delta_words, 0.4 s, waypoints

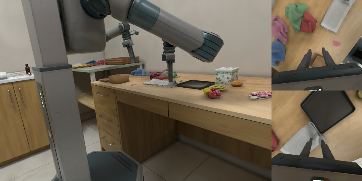R 201 184 1005, 2 99 15, -12 16 -98, 39. L -23 70 1291, 19 98 4, -18 8 -98, 47. Base. Camera 962, -2 23 97, 100 9 0

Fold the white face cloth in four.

R down 27 away 1 L right 0 B500500500
